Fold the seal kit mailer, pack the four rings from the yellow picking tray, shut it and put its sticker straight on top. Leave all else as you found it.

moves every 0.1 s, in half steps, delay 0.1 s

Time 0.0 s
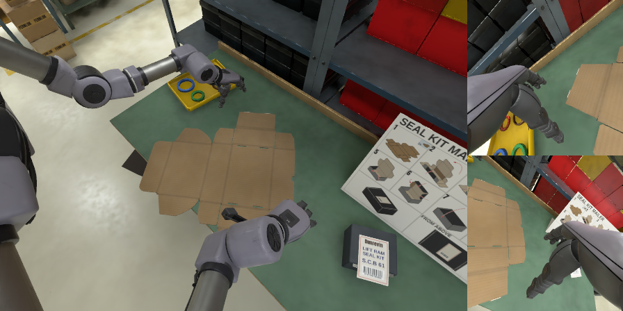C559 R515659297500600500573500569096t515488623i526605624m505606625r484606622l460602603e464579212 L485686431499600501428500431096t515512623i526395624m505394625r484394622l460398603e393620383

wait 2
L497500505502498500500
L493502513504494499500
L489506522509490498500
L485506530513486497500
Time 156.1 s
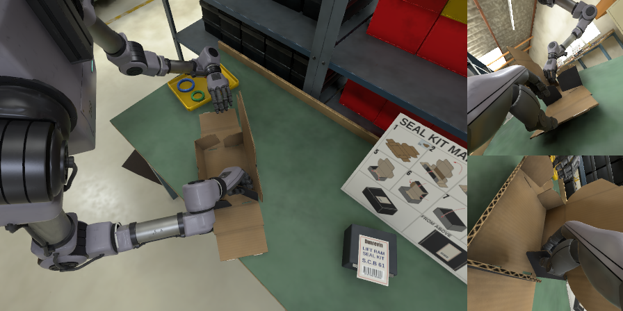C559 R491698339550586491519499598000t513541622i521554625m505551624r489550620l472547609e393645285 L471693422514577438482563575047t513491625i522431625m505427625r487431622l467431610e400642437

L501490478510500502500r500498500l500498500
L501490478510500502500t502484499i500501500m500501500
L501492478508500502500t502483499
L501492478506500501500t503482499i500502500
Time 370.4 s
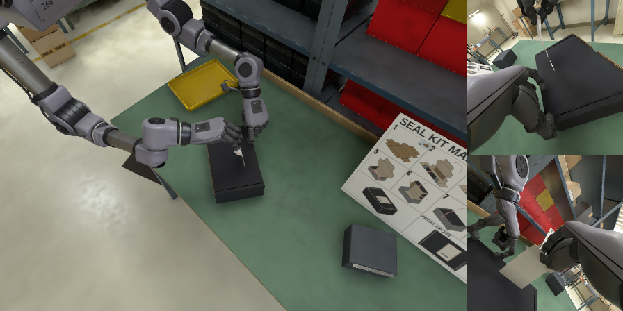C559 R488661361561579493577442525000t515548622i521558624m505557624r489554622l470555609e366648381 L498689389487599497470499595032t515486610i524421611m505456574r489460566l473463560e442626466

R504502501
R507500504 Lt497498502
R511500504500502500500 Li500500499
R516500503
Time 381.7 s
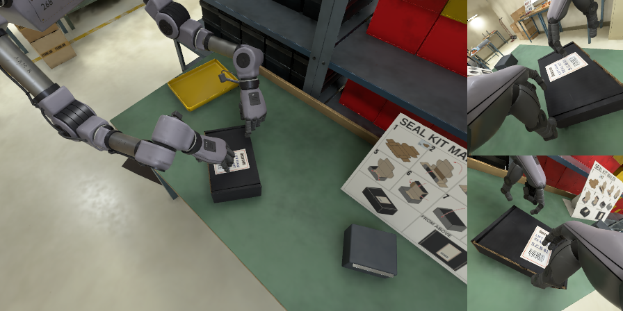C559 R469672356487599509599512511069t515505624i524589625m505589626r485590622l463589609e376639367 L497677393487599496474501597046t514495621i524412623m505456574r489460566l473463560e437632471

R433442471 L476422573
R431444467m500502499 L482438557502500500500t500500501
R435444468m500499500 L493470525t500502501
R448458475m500499500
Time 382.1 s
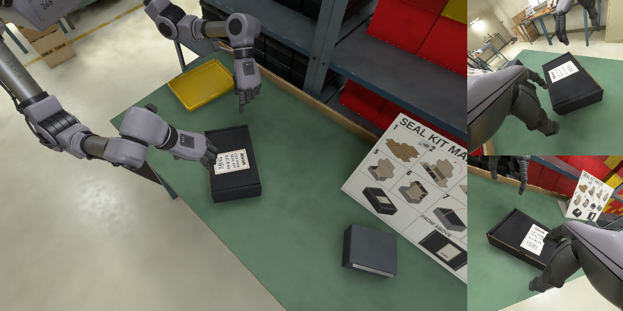C559 R455659350487599509599512511085t515497624i525597625m505598625r485597622l463592608e365638357 L493662406488599496474501597049t515497624i524409626m505456574r489460566l473463560e435637478

R474480486 Lt500501500
R494496499
hold
hold
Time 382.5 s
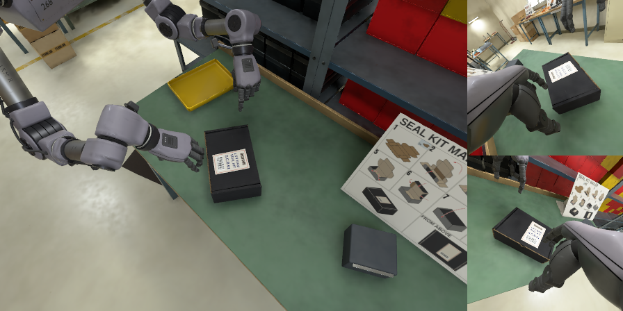C559 R450655348487599509599512511085t515497624i525597625m505597625r485597622l463592608e362637354 L493662406487599497474500597050t515498624i524409626m505456574r489460566l473463560e435637478

hold
hold
hold
hold
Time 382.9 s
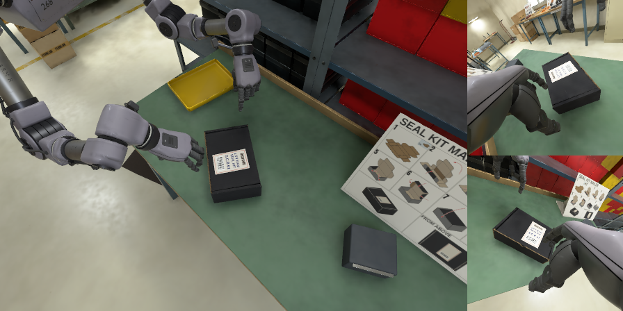C559 R450655348487599509599512511085t515497624i525597625m505597625r485597622l463592608e362637354 L493662406487599497474500597050t515498624i524409626m505456574r489460566l473463560e435636478

hold
hold
hold
hold
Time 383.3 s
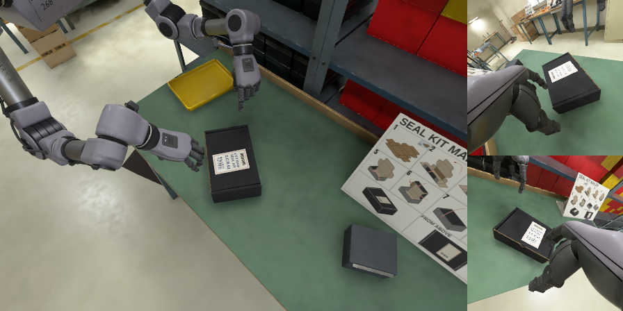C559 R450655348487599509599512511085t515497624i525597625m505597625r485597622l463592608e362637354 L493662406487599497474500597050t515498624i524409626m505456574r489460566l473463560e435636478

hold
hold
hold
hold
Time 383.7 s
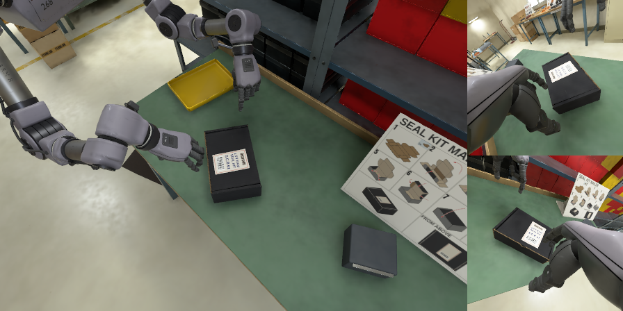C559 R450655348487599509599512511085t515497624i525597625m505597625r485597622l463592608e362637354 L493662406487599497474500597050t515498624i524409626m505456574r489460566l473463560e435636478

done
